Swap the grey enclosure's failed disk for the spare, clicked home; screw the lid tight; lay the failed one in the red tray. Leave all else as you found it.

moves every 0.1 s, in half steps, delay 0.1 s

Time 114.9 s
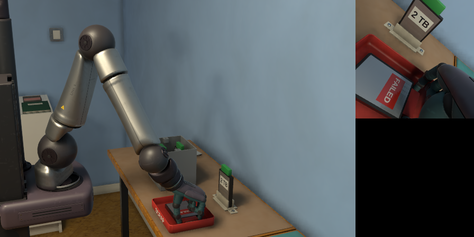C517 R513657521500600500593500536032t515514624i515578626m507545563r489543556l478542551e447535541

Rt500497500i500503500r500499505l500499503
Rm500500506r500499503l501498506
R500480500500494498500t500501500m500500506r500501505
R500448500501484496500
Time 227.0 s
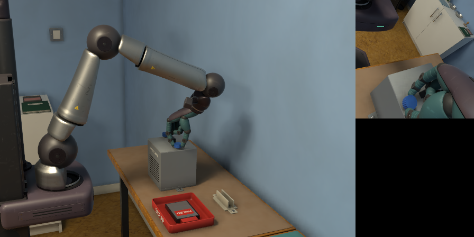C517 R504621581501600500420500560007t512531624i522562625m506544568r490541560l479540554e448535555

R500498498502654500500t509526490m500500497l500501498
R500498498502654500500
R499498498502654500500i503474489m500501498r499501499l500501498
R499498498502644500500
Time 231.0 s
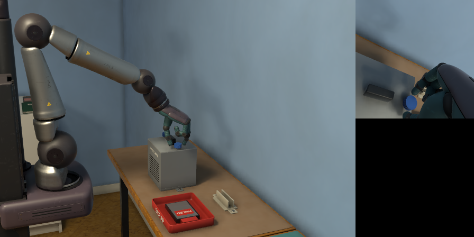C517 R504620581499600500599501517018t514524625i515570626m506543574r490540564l478539559e403528546

R500498498500430498500r500501501
R500498498500424498500
R500498500502418499500
R502498500502412499500
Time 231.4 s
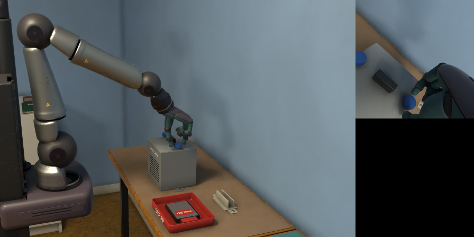C517 R504620580499600499581501558018t515524625i515570626m506543574r490540566l478539559e408528545

R502498500502400499500
R502498500500380498500
R500498500500362498500
R500500498502352499500
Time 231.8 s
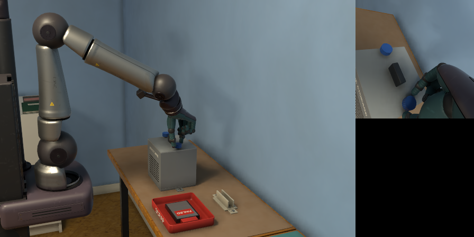C517 R504620581500600499544501590018t515524625i515570626m506543574r490540566l478539559e417528548

R500502498502348500500
R499506498501348502500
R499506498500346502500
R499508498500346502500
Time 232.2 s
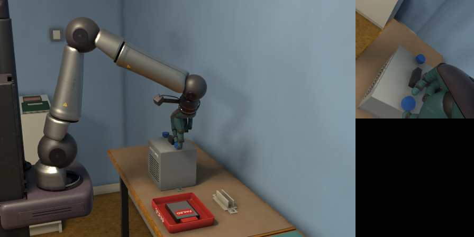C517 R504620581501600500462500593018t515524625i515570626m506543574r490540566l478539559e438531553

R499506498500368500500t500506500i500494500
R499504498500414502500
R499500498498456500500t500506500i500493500
Rt500504499i500495499
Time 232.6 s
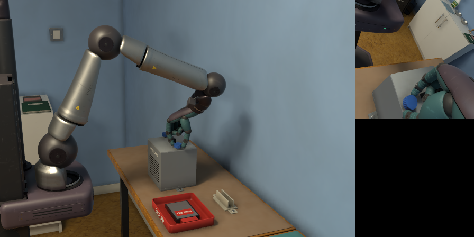C517 R504621581500600501409500542012t515527625i515566626m506543574r490540566l478539559e451537557

Rt501513496i502486495m500500498r500500498l501500499
R499500498500500500500t502522492i504477491m500500497r500500497l501500497
Rt502522492i504477491m500500497
Rt502525490i505474489m500500497r500500497
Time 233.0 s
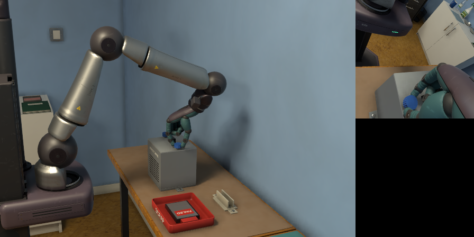C517 R504621581500600500406500535009t516530624i515564625m506543573r490540564l479539558e452537557

R499498498500506500500t502526490i505473489m500500497r500500497l500500498
R499498498500544500500m500500497l500500498
R499498498500590500500m500500497r500500497l500501498
R499498498500628500500m500500497r500500497l501501498
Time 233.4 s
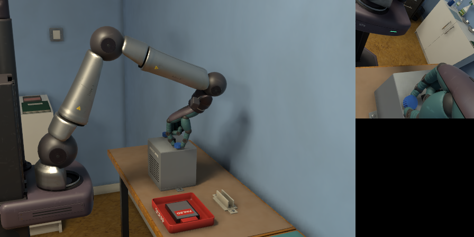C517 R504621581500600500409500541008t515530624i515564625m507543569r490540561l479540555e451537557

R499498498500644500500
R499498498502650500500t504524491i505475490m500500497r500501498l500501498
R499498498502652500500
R499498498502652500500
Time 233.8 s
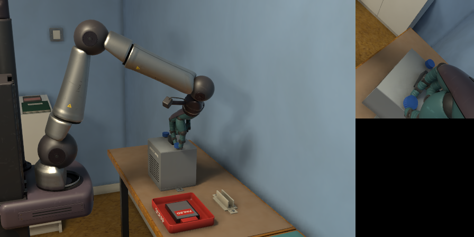C517 R504621581500600499461501592008t514530624i518564625m507544566r490540558l479541553e439532553

R495498497500650500500t509525491i494476489m500501498r499501499l500501499
R494496499500634498500t514524491i492477489
R496496499500616498500t517524491i493476488r500501499
R499498498500602498500
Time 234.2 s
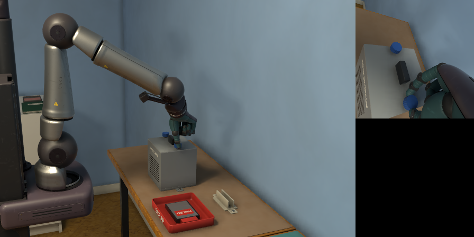C517 R504621581499600500543501590006t507532623i522562625m507544563r490541557l478542552e419528549

R499498498500590498500t511524491i503478491r500501499l500500499
R496498499500580498500t504519493i503482493m500501500
R496498501500570498500t501516495i503484495r499501499
R497498503500566500500t500515495
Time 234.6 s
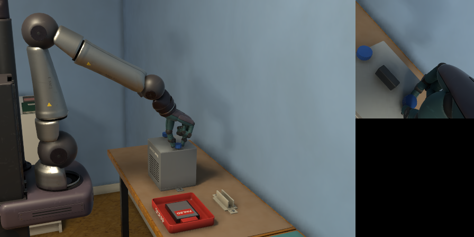C517 R504621580499600500587500550009t520531624i515564625m507545563r490542556l478542551e406528545

R499498504500566500500t500522492i504475491r500501500
R500498502498566500500t502525490i505473489
R500498502498568500500t503526490i505472489
R500498500498570500500
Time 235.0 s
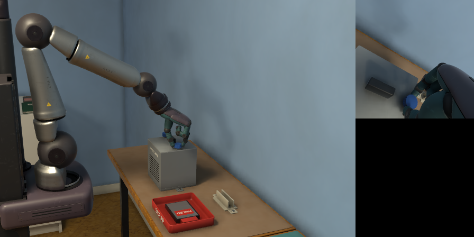C517 R504621580499600501598501519009t517531624i515564625m507545563r490543556l478542551e404528545

R500498500498572500500
R500498500498582500500
R500498500498598500500
R502498500498616500500
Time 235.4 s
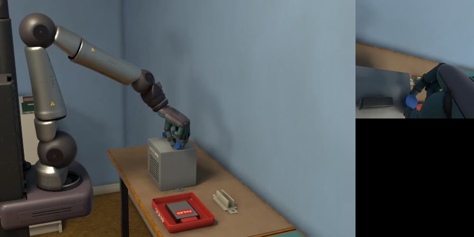C517 R504621580499600501596501473009t516531624i518564626m507545563r490543556l478542551e410528547

R502498500498632500500
R502498500498638500500t505525491i502474490
R502498500498630500500t505523492i502477491
R502498500498618501500t506521493i502479492
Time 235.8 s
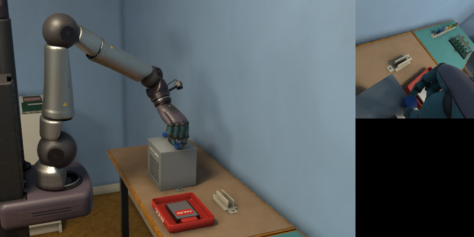C517 R504621581500600502562501421009t516530624i517564626m507545563r490543556l478542551e424528549

R500498498497608503500t505518494i502482493
R500498498497604503500t506516495i500484494
R500498498498604501500t506515495i501485495
R500498498500594502500t506518494i503482494
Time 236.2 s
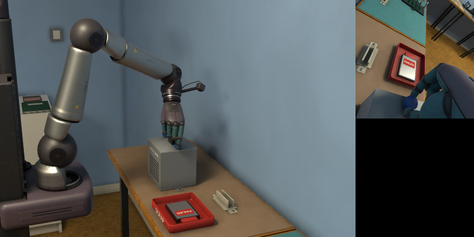C517 R504621581501600501502501400010t515530624i515564625m507545563r490543556l478542551e440532555

R499498498500566502500t507524491i504476491
Rt508527490i505473490
Rt509528489i505473489
hold
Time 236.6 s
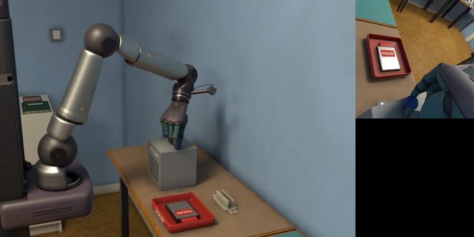C517 R504621581501600500461501408009t514530624i515563625m507545563r490543556l478542551e448535558

Rt509526490i505476490
Rt509523492i504479492
R500498498500492500500t508521493i501480492e502500492
R503498495500478500500t506522493i499476490
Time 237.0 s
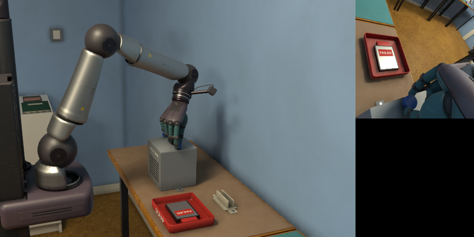C517 R503621581500600500460500408009t516530624i521563626m507545563r490543556l478542551e448535558

R503498497500474500500t503510498i501489497
Rt501500500i503500500
Rt499498500i500503500
R503498497500496500500t500496499i502504500
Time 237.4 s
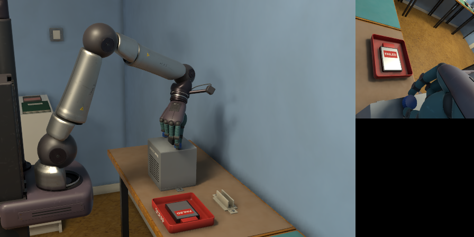C517 R504621581500600500470500404011t516529624i520564626m507545563r490543556l478542551e447535557

hold
R497498497
Rt500497501i497501500m500499505r500498503l500498503
Rt499498501i495501500m500498507r500497504l500499503
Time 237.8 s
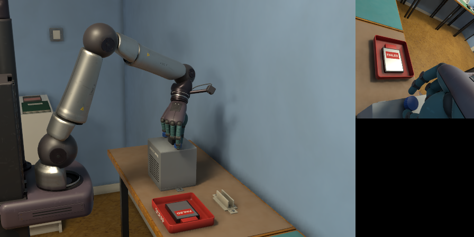C517 R504621581500600500472500404016t516526624i522568626m507545563r490543556l478542551e447535557

R499498498500488500500m500498507r500498507l501498506
R499498498500454500500i497501500m500500506l501499503
R498496500500416500500i498501500m500500505r500499503
R496498499500390500500r500500502l500500502
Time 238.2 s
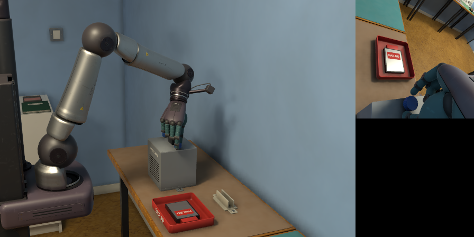C517 R504621581500600500479500402018t515524625i517569626m507543571r490540562l478540556e445534556

R496500499500390498500t500506500i499494500r500500503l500499504
R499502498500422498500
Rt500506500i500493500
R500500498500486500500t500502499i500495498
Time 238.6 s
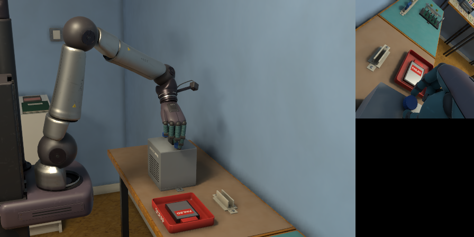C517 R504621581500600500539500408012t515528625i515566626m507543574r490540566l478539560e432530552

Rt501512496i502486495m500500498r500500498l501501498
Rt502521492i504477491m500500497r500500497
Rt503526491i505474490l501501497
Rt503526490i505473489m500500497r500500497l501500497
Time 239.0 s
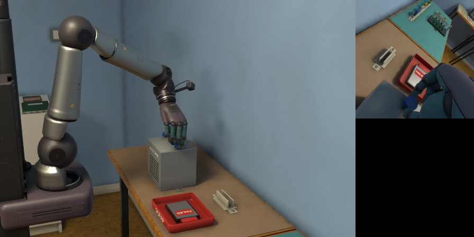C517 R504621581500600500542500409009t515529624i516564625m507544573r490540564l479540558e431530552

Rm500500497r500500497
R500498498500522500500t503526490m500500497l500500498
R493498496500554502500t506525491i504476490m500500497r500500497l500500498
R491496496500582500500t506524492i504478491m500500497l500500498
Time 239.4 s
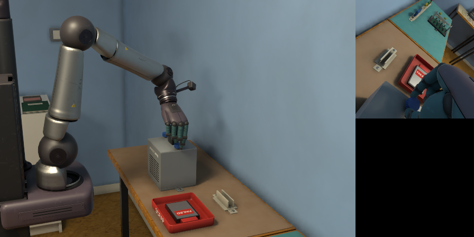C517 R505621581500600501537500407008t513530624i515562625m507544569r490540561l479540555e434530553

R490498498500594502500t507521493i504480493m500500497r500501497l500501498
R490498498500598502500t507519494i502483494m500500497l500501498e573526520
R492498498500600502500t508516495i501485495m500500497r500501498l500501498
R492498498500580502500t509515496i500486495m500501498
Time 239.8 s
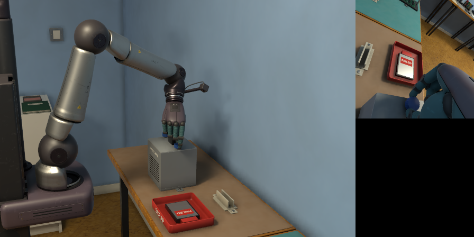C517 R505621581501600501494501400008t511530624i518562625m507544565r490541558l479541553e442533556

Rt507516495r499501498l500501499
Rt506518494i501485494m500501499
R489498503500508502500t504520493i502482493
Rt504522492i502480492r500501499
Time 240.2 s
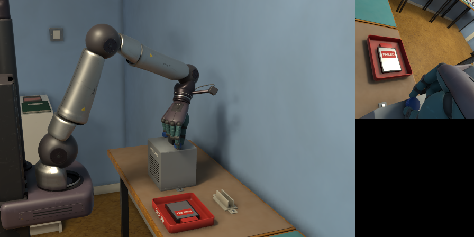C517 R505621580501600500461501408008t516530624i517561625m507545563r490542556l478542551e448535557

Rt504524491i503479491
R489498503500498502500i502478491r500501500
R489498503500486502500t504524491
R491498504501476502500t503516495i501485495
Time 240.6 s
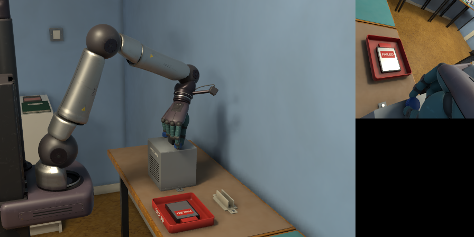C517 R505621580501600500463500407007t516531624i515561625m507545563r490543556l478542551e448535557

R488498505501478502500t501504499i502497499
R489498503t500498500i502501500
Rt498496500i501503500
Rt498495500i501504500
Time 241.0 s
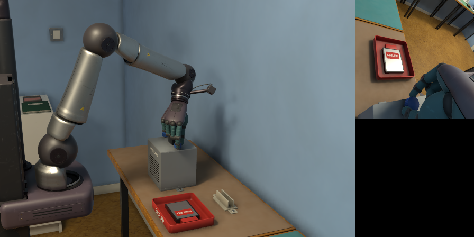C517 R504621580500600500472500404011t518528624i518564625m507545563r490543556l478542551e447535557

R496498501
R498498500500500500500
hold
Rt500498500i500502500m500500501r500499501l500500501
R497476497501496494500t499492500i499508500m500499505r500498504l501498503
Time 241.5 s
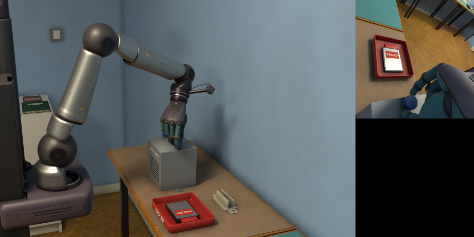C517 R504621581500600500472500404016t517525624i518567625m507545563r490543556l478542551e447535557

R494446499505490489500t499497500i498504500m499499506r500499504l500499503
R476422513507484479500t499489500i498512500m499500506r500499507l501498505
R453414532509480473500i498509500m499500506l500499503
R425424553508478469500m500500505r500499505l500500502
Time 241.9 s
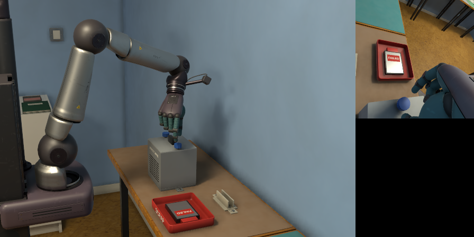C517 R502611583509600504479506402031t516515624i516578625m506544570r490541563l478540556e436531554

R404440571508478469500i499503500m500499504r500500502l500500502
R404456571507480473500m500500502r500500502l501499502
R419470560505484479500l501499503
R447480538503490486500
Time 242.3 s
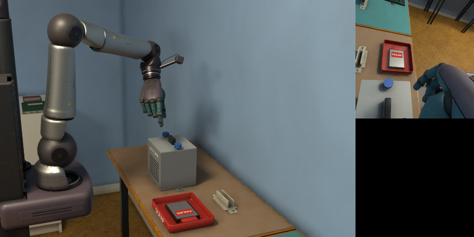C517 R487602594525596509492512401035t515512624i515581625m506544574r490540566l479539559e421528551

R473490518
hold
hold
hold
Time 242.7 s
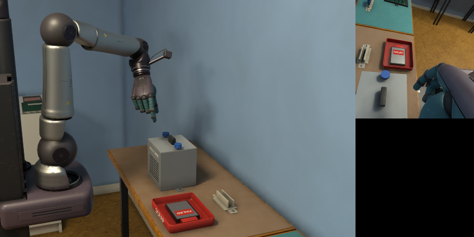C517 R484601597527596510495512401036t515512624i515581625m506544574r490540566l479539560e419528550

hold
hold
hold
R499500498
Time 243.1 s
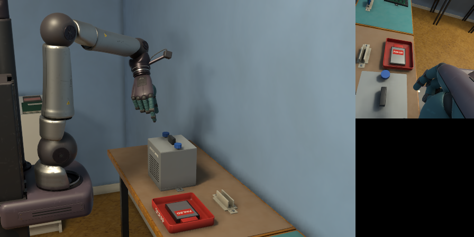C517 R484601597527596511495512401036t515512624i515581625m506544574r490540566l479539560e419528550

hold
hold
hold
hold
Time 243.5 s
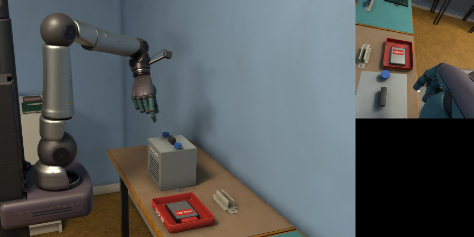C517 R484601597527596511495512401036t515512624i515581625m506544574r490540566l479539560e419528550

done
